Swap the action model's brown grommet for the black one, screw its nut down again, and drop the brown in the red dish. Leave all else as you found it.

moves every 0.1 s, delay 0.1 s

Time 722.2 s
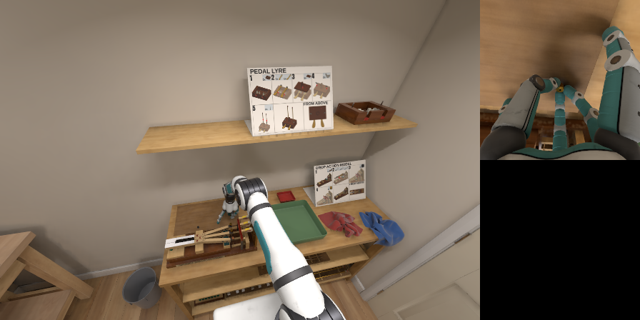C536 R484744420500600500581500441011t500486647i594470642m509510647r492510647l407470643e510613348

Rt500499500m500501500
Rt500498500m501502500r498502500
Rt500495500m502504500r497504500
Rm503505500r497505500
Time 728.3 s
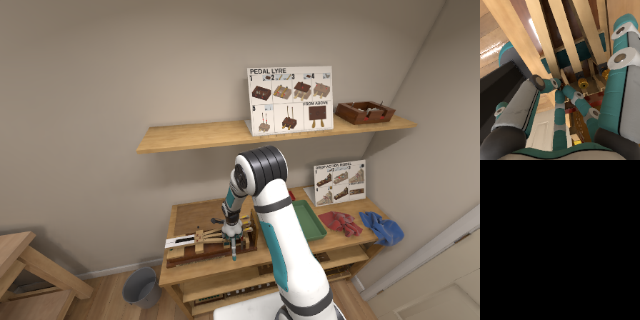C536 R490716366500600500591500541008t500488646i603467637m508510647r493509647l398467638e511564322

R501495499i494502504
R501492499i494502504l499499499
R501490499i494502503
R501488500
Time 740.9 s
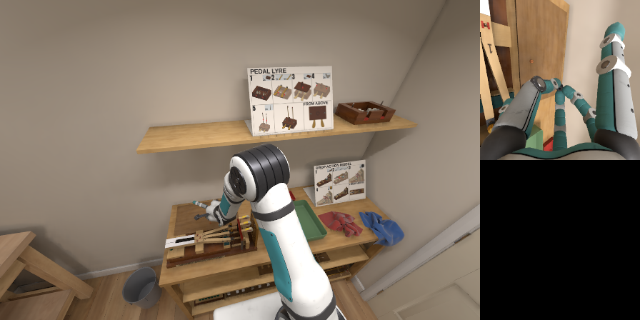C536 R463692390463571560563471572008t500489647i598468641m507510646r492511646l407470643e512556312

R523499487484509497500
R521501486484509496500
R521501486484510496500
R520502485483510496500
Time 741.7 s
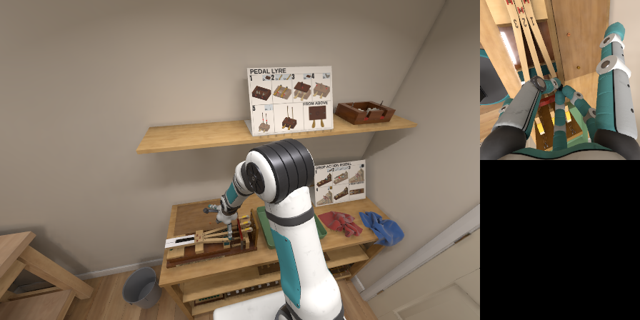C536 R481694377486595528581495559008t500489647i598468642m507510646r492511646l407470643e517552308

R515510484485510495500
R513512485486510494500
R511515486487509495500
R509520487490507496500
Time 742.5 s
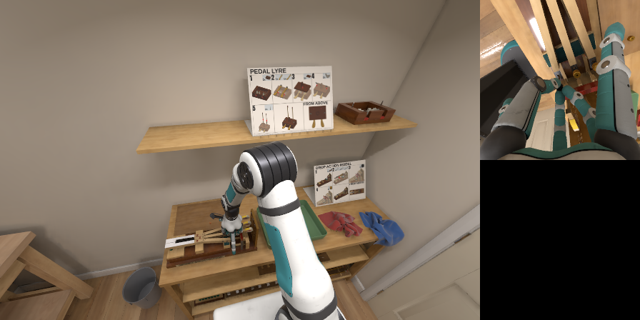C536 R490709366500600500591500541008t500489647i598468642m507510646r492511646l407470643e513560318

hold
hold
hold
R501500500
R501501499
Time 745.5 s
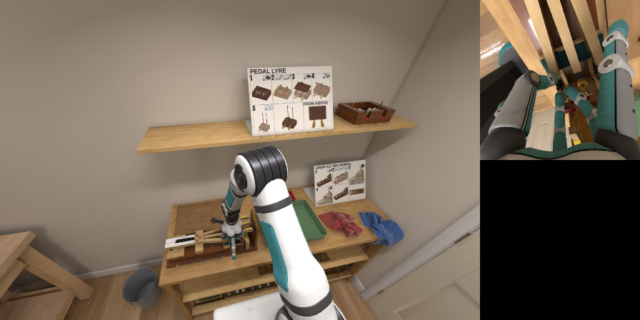C536 R489716366500600500591500541021t500481647i603467638m511515647r489515647l396466636e511564322

R497477502501501501500i507498494l493498495
R494470503505503504500
R491473505510506506500i505499496l497499497
R489480507513508508500
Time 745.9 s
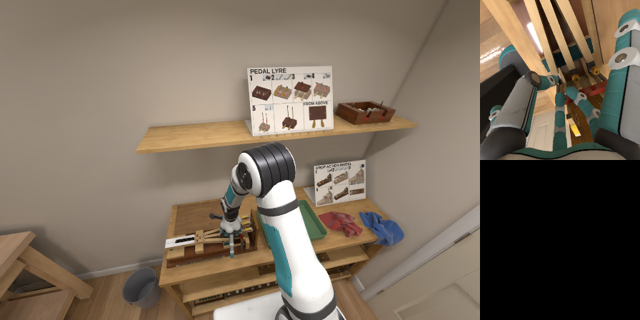C536 R486706368495600508593501537021t500482647i610465632m511515647r489515647l389464631e514557315

R489486508514509509500i503499497
R490490509514509510500
R490493510514509511500
R491494510513508510500l499500500
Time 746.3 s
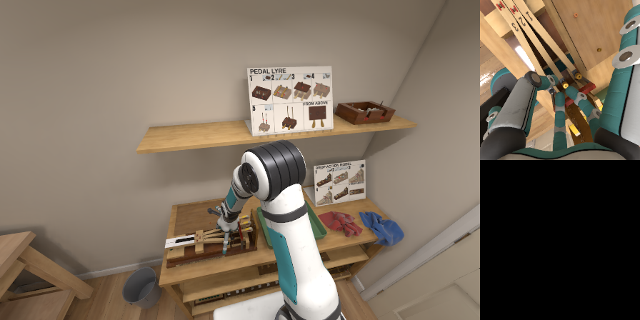C536 R481701373484594529597509525021t500482647i613464629m511515647r489515647l388463629e515553310

R492496510511507510500
R492497511511506510500
R493498513511506511500
R494498515512507512500
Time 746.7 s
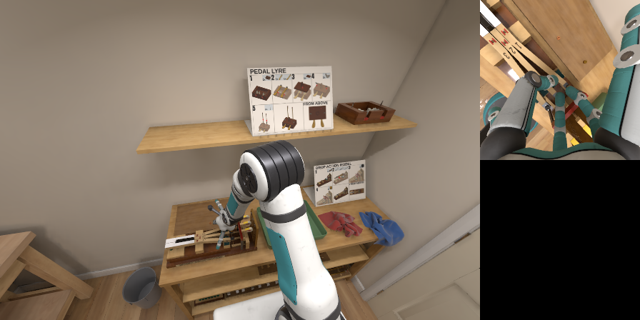C536 R477700379474585546597520517021t500482647i613464629m511515647r489515647l387463629e514555311

R495499518513508513500
R496500520512508513500
R498502528509510512500
R499505535504511511500
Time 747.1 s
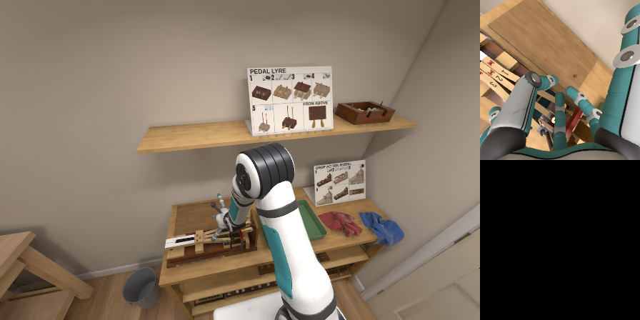C536 R474700389467571562593535509021t500482647i613464629m511515647r489515647l387463629e512560318

R501508536496511507500
R504509533489511503500
R505510527485510499500
R506511522483509497500
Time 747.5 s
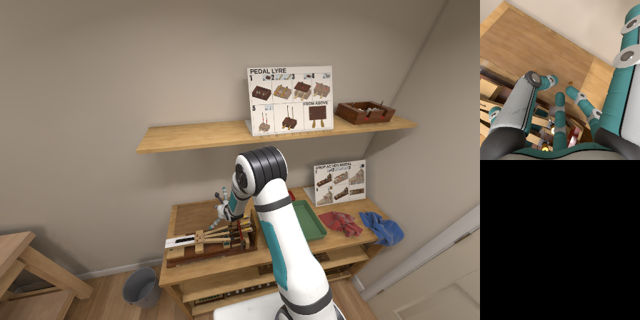C536 R475705403473577558591540489021t500482647i613464629m511515647r489515647l387463629e512566324

R506513520483508497500
R506515519484508497500
R507517517484508497500
R507519515483508497500
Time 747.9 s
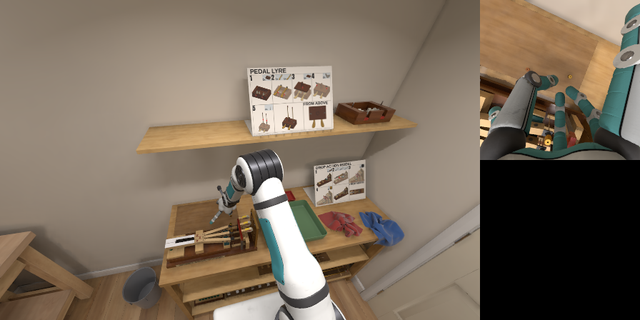C536 R477712411483590540590530469021t500482647i613464629m511515647r489515647l387463629e512573331

R507521514483509496500
R507522513484509495500
R507522511485509495500
R507523510485509496500
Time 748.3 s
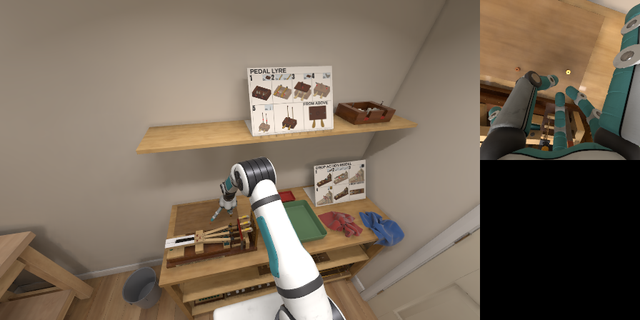C536 R480722416493598518586515452021t500482647i613464629m511515647r489515647l387463629e510586339

R506525509486508496500
R505526507488507496500
R504525504493505497500
R503522502497502499500
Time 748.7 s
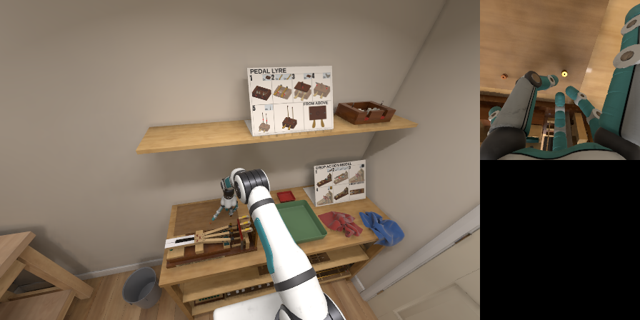C536 R482733419500600501581501442021t500482647i613464629m511515647r489515647l387463629e509603346

R503513500
R502504499500500500500
hold
hold
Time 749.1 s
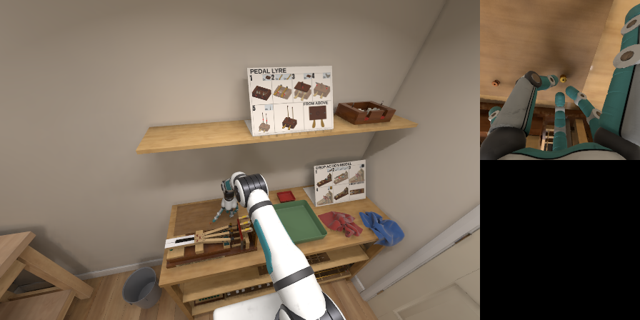C536 R482737419500600500581500441021t500482647i613464629m511515647r489515647l387463629e509607347

R504508501
R506516503
R506518502
R503512500
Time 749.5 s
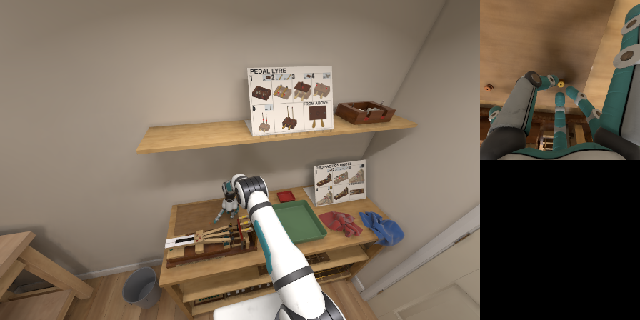C536 R484743420500600500581500441021t500482647i613464629m511515647r489515647l387463629e510612348

R501506498
hold
hold
Rr499500500
Rt500502500m499499500r501498500
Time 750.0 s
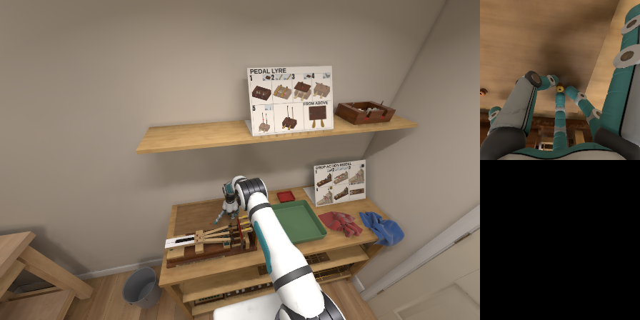C536 R484744420500600500581500441020t500482647i613464629m511515647r490515647l387463629e510613348

Rt500505500m497496500r503496500
Rt500505500r503496500
Rt500505500m497496500r503495500
Rt500505500m497496500r503495500
Rt500502499m499499499r501499499
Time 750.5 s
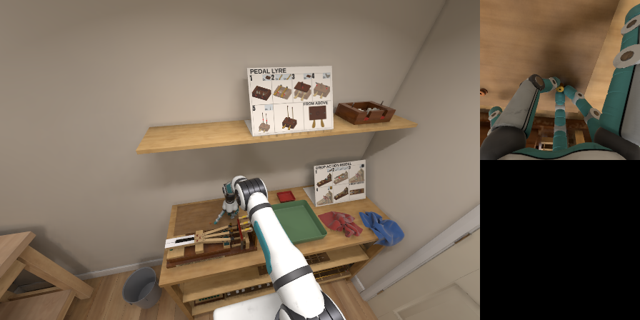C536 R484744420500600500581500441011t500487647i613464629m508511647r492511647l387463629e509613348

Rt500505497i497500502m497497497r502496497l502500501
R501500500t500506496i494501505m497496496r503495496l505501505
R501497499i494502505l506502505
R501494499i494502505r503496497l506502505
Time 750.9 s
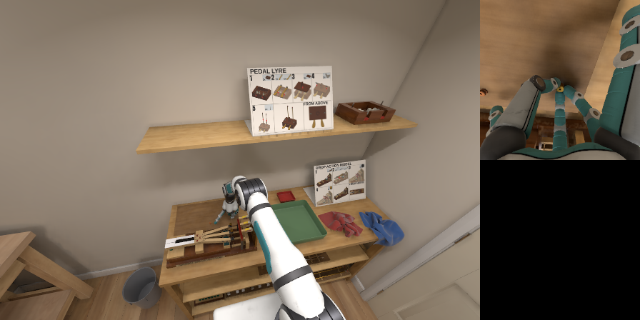C536 R484744420500600500581500441009t500488647i609464632m508511646r492510647l390464632e510613348

R501491499i494502505l506502505
R501489499i494502504l506502505
R501487499i494502504l506502504
R501489500i494502504
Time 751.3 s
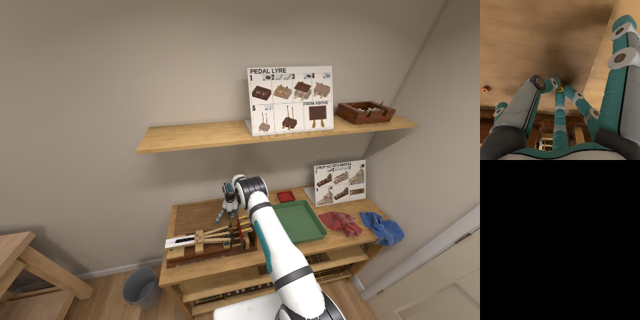C536 R484741420500600500581500441009t500488647i602467638m508511646r492510646l397466638e510609348

R501492499
R502495499i495502503m497497498l504502503
Ri496502503l505502503
hold
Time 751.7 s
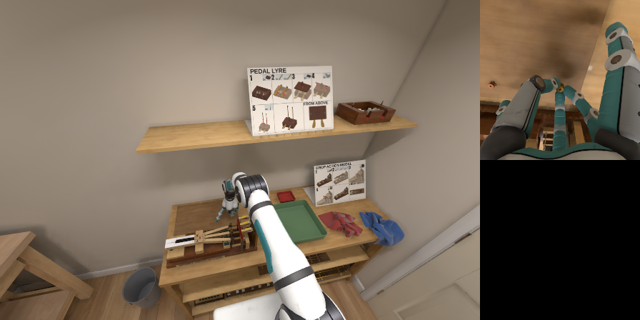C536 R484738420500600500581500441009t500488647i596469641m508511646r492510646l402468641e510608347

hold
R501483499
R500466498
R500452496502499501500
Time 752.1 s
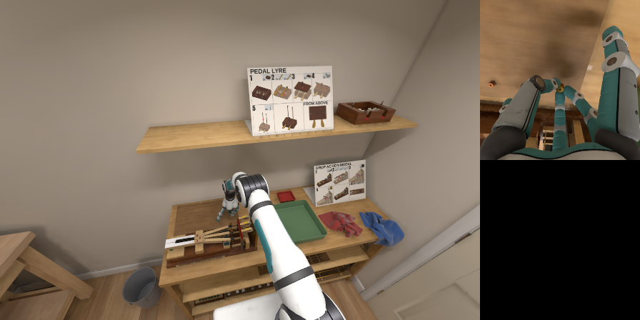C536 R484734420500600500581500441010t500488647i594470643m508511646r492510646l406470643e510602346

R500449492503498501500
R500453490508496503500
R500464488512493504500
R500473487515491504500
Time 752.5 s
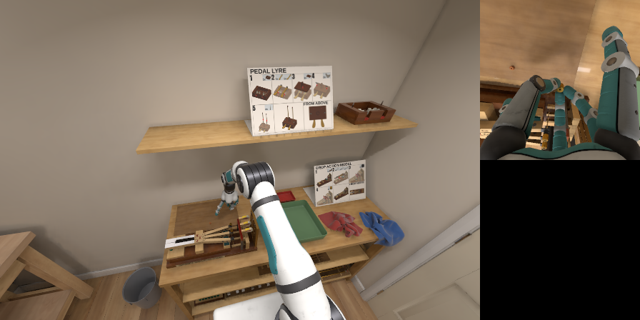C536 R483714417496600509584508446010t500488647i594470643m508511646r492510646l406470643e512582338

R499479487516491504500r504497498l501500500
R499483486516491504500
R500486485516492504500
R500488484516492504500
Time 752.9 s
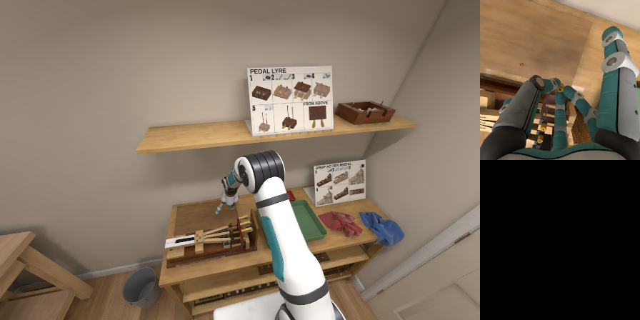C536 R482706412488594531589524461010t500488647i594470643m508511646r493511647l407470643e515569328

R500489484516492503500
R500491483517492502500
R500492482517492502500
R500492480517492502500
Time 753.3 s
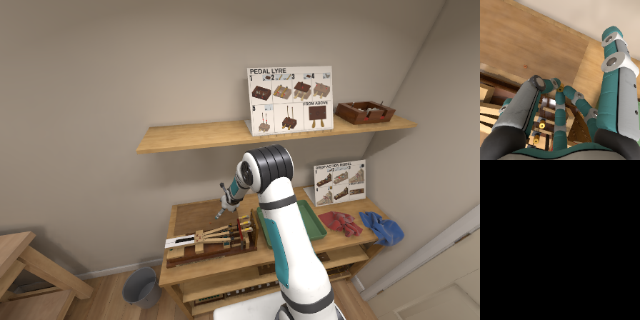C536 R481701406480583551591535479010t500488647i594470643m508511646r493511647l407470643e515563322

R499492479517491502500
R500493474515490500500
R500492469512489497500
R501492468504489492500r504495497
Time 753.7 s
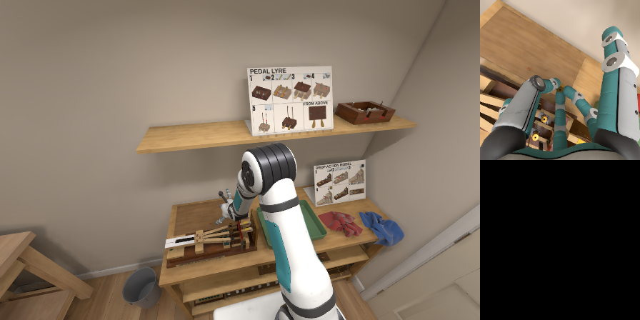C536 R481698396471570565592538501010t500488647i594470643m508511646r493511647l407470643e515559319

R502493471496489489500
R503494476490490488500
R504495481487492488500
R504496483486493489500
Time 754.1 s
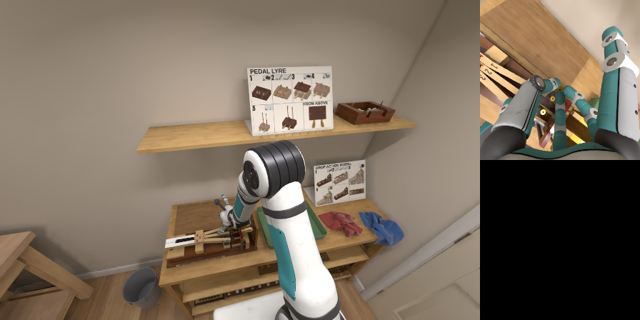C536 R481696385473578556596524514010t500488647i594470643m508511646r493511647l407470643e517553311

R504496484486492489500
R506497485487492489500
R506498485487492489500
R506498485486492490500
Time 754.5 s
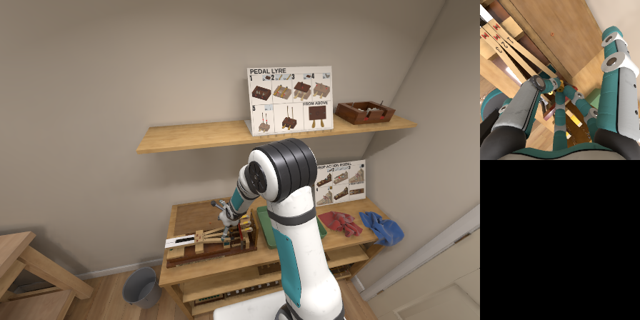C536 R483695378482591537597511521010t500488647i594470643m508511646r493511647l407470643e518551307

R506499486485491491500
R507502488485491491500
R508505488486491491500
R508509488487492492500
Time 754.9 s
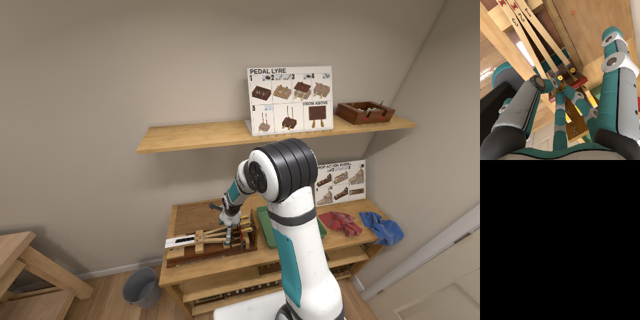C536 R486696372492599515594503533010t500488647i594470643m508511646r493511647l407470643e518552309

R509515488488493493500
R508522490492496496500
R506527492496498498500
R504524495
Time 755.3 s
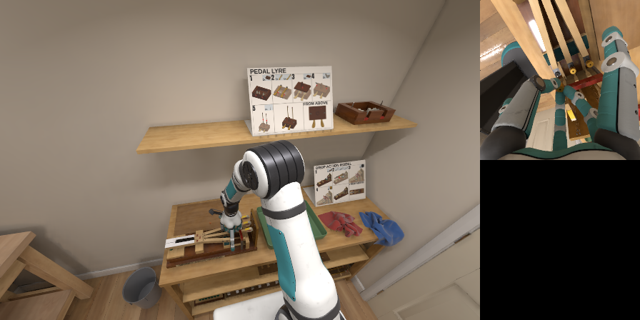C536 R489704367500600500592500540010t500488647i594470643m508511646r493511647l407470643e514558316

R503517497
R502509499
hold
R501499499
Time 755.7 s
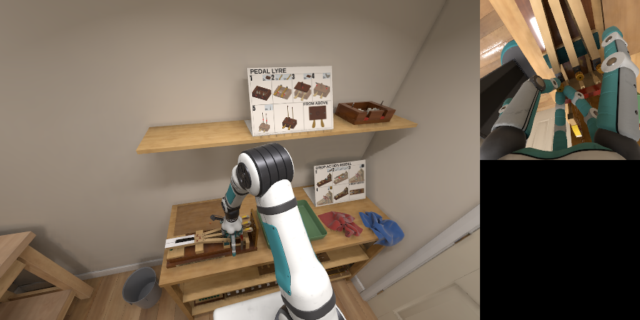C536 R490711366500600499591500541010t500488647i594470643m508511646r493511647l407470643e513560319

hold
R501499499
R501501499
R501502499
